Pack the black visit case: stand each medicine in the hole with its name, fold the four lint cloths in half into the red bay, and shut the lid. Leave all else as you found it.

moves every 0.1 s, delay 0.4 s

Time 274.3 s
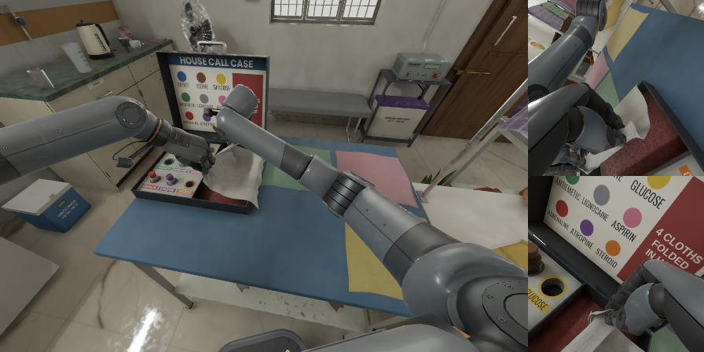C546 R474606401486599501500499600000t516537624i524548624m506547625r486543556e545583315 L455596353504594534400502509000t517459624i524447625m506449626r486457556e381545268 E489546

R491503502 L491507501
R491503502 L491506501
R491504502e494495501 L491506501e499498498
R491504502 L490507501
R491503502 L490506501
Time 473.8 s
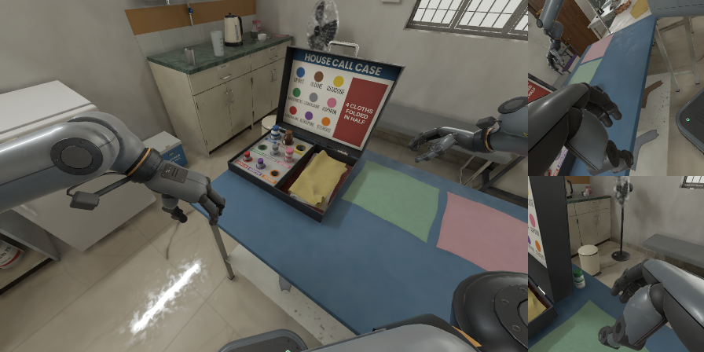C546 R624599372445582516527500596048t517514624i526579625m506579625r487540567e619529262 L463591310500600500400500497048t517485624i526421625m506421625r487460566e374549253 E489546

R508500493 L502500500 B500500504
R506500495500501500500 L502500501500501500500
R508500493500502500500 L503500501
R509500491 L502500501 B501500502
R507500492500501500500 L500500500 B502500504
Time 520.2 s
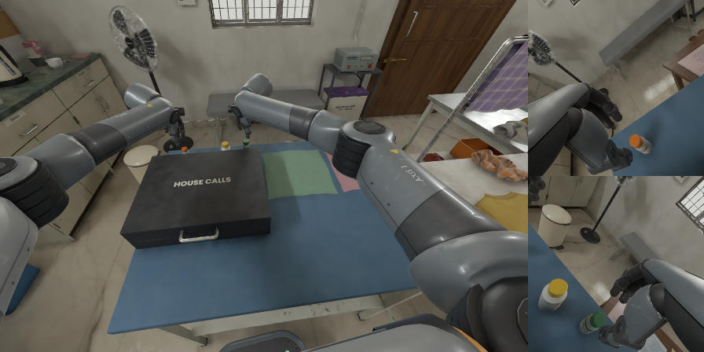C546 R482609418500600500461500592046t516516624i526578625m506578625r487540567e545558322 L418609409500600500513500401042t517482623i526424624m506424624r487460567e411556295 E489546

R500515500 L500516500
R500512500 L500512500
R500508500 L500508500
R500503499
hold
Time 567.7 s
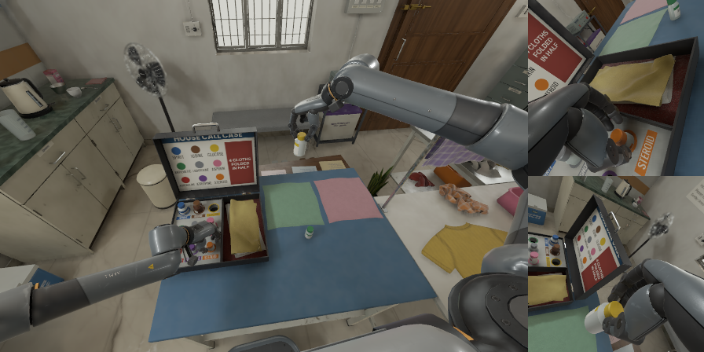C546 R530588380500600500421500561020t517528623i525564624m506563624r486543557e606547297 L449674333500600500446500416033t517479624i526429624m506429624r487460564e382585254 E489546

R479527496500503500500 L500476500
R474532495500503501500 L499472500
R473534495501503501500 L496470497
R474534496501503500500 L493472493
R473533495500502500500e487516511 L487479488
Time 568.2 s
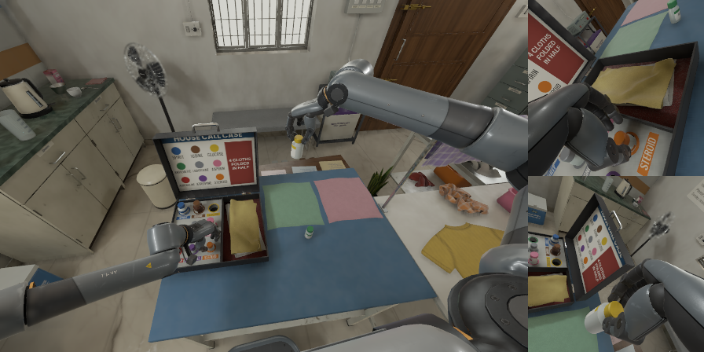C546 R527591380500600500421500562020t517528623i525564624m506563624r486543557e605548298 L449670333500600500446500416032t517477624i526429624m506429624r487460566e381583253 E489546

R471532496500502500500 L481487483
R467529496501503500500 L478492480
R465526497 L477495479
R463522498500502501500 L477495480
R462520498 L478496481
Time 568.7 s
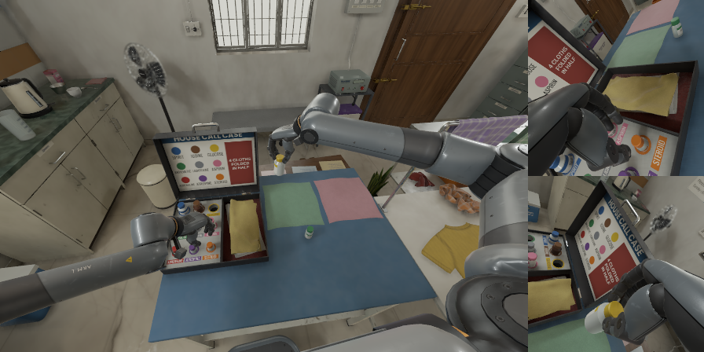C546 R512610378500600500425500566020t517528623i525564624m506563624r486543557e599558303 L445656330500600500446500416032t517477624i526430624m506429624r487460566e375572250 E489546

R462519498501502500500 L483497485
R462519498501502500500e469515511 L490498490
R461520498e468513510 L495499495
R461519499501501500500
R461519499500502500500 L500500500
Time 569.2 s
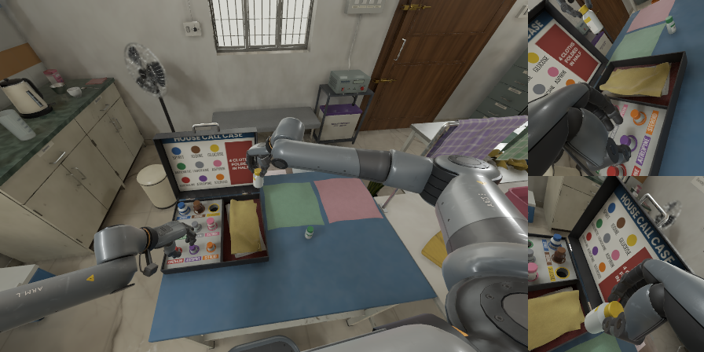C546 R493625377500600499427500569020t517528623i525564624m506563624r486543557e586569311 L433652320500600500446500416032t517477624i526430624m506429624r487460566e371561238 E489546

R461520498500502500500
R462520498501502500500
R462519498501502501500
R462519499
R463521500501502500500
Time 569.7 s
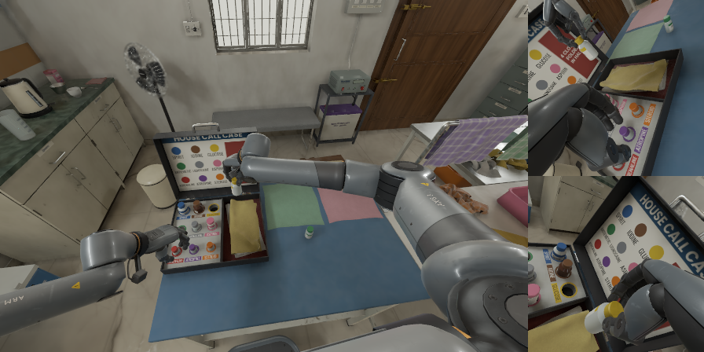C546 R471635376500600499430501571020t517528623i525564624m506563624r486543557e568577316 L430652317500600500446500416032t517477624i526430624m506429624r487460566e370558235 E489546

R471528502
R480533504e466508490
R490528505e476506492
R498519505e486505494
R502510503
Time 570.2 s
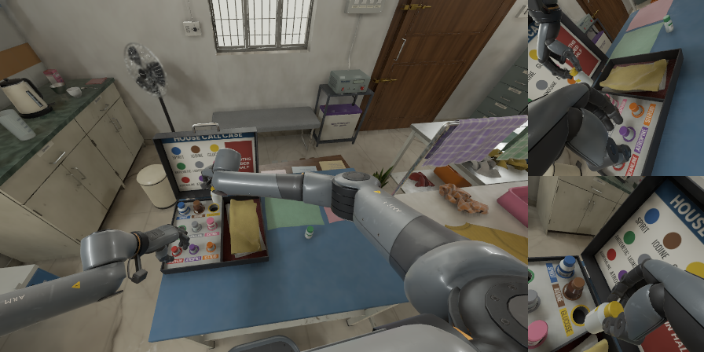C546 R450647375500600500432501573020t517528623i525564624m506563624r486543557e545584315 L430652317500600500446500416032t517477624i526430624m506429624r487460566e370558235 E489546

hold
hold
hold
R500502500
R500505500
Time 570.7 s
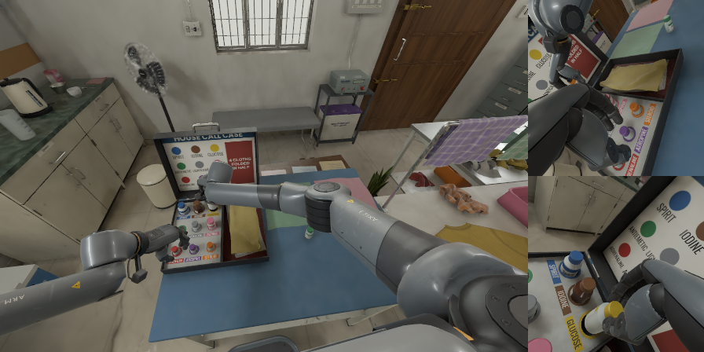C546 R444660377500600500432500574020t517528623i525564624m506563624r486543557e533587311 L430652317500600500446500416032t517477624i526430624m506429624r487460566e370558235 E489546

R500508500
R500509500
R500510500
R500510500
R500510500
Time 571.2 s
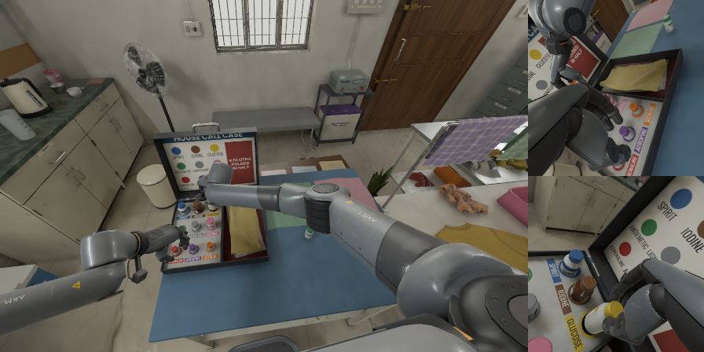C546 R444661377500600500432500574020t517528623i525564624m506563624r486543557e533587311 L430652317500600500446500416032t517477624i526430624m506429624r487460566e370558235 E489546

R500509500
R500507500
R500504500
hold
R501500500
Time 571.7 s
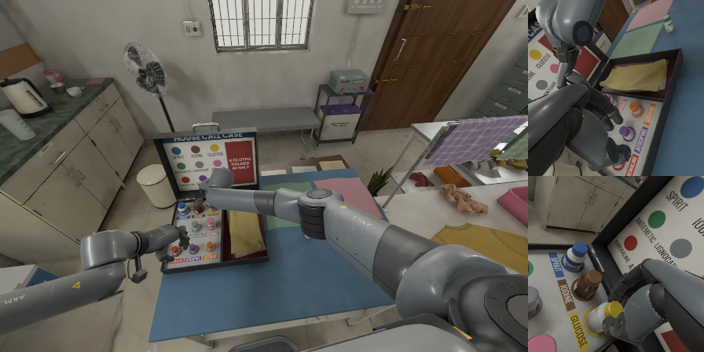C546 R444667378500600500432500574020t517528623i525564624m506563624r486543557e529589308 L430652317500600500446500416032t517477624i526430624m506429624r487460566e370558235 E489546

hold
hold
R500500500t501512497i500495499m500495498
Rt500504499i500498499m500498499
Rt500499500i500501500m500501500
Rt500499500i500501500m500501500
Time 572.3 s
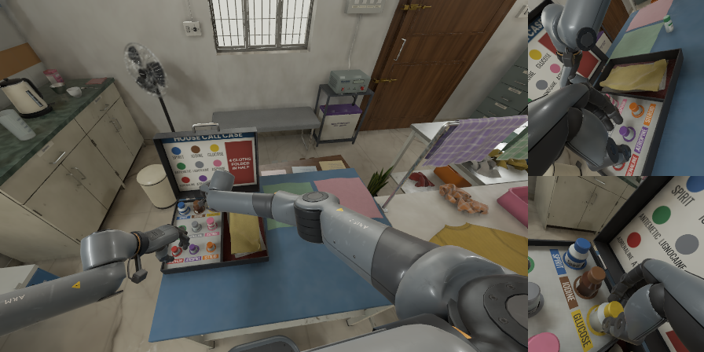C546 R444669378500600500433500574020t517528623i525564624m506563624r486543557e528590307 L430652317500600500446500416032t517477624i526430624m506429624r487460566e370558235 E489546

Rt500498500i500502500m500502500
Rt500498500i500502500m500502500
Rt500494500i501506500m500508500r500499502
Rt500494500i501507500m500509500r500499505
Rr500499505
Rt500498500m500503500r500499505
Ri500501500r500499505
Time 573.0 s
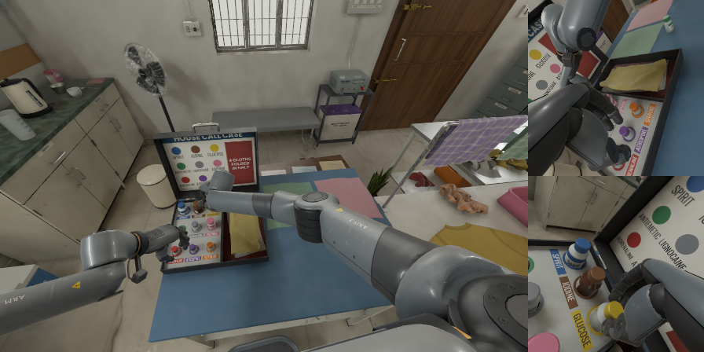C546 R444669378500600500433500574026t517525623i525567624m506566624r486543557e527590307 L430652317500600500446500416032t517477624i526430624m506429624r487460566e370558235 E489546

Rr500499504
Rr500499503
hold
hold
R500488499 L511500503500501500500t500505500i501494500m500495500e501503508
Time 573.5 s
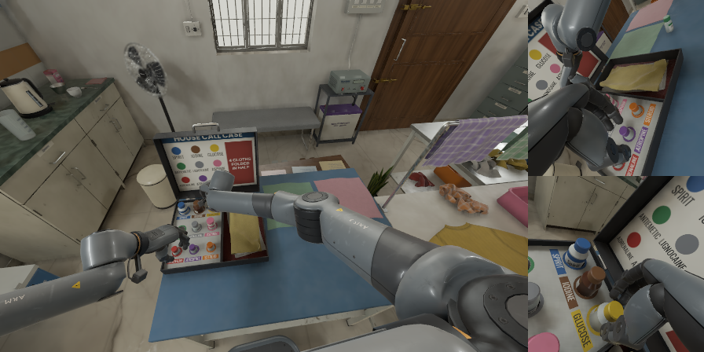C546 R444669378500600500433500574039t517519623i526574624m506574624r487541565e527590307 L430652317500600500446500416032t517477624i526430624m506429624r487460566e370558235 E489546

R501475498 L523500506500503500500
R506465498 L534499509500504500500
R513461499499499500500 L540499511500505500500
R526469500499496500500e541486514 L543500512500505500500
R538481500500492500500e547488512 L543500511500505500500
R545490501499491500500e548490506 L542500511500506500500
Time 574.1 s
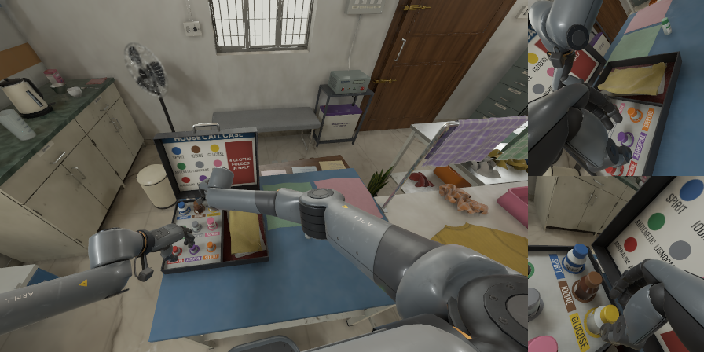C546 R445664377500600501433500574039t517519623i526574624m506574624r487540567e532589310 L435652318500600500445500417039t517481624i526425624m506426625r487460566e371560238 E489546

R547494502499491500500e545490502 L542499512501506500500
R547495502499491500500e542488500 L542499512501505500500
R547496502499491500500e540487498 L542500511500505500500
R547495502499491500500e537486496 L542499511500505500500
R547495503499492500500e534484495 L542499511500505500500
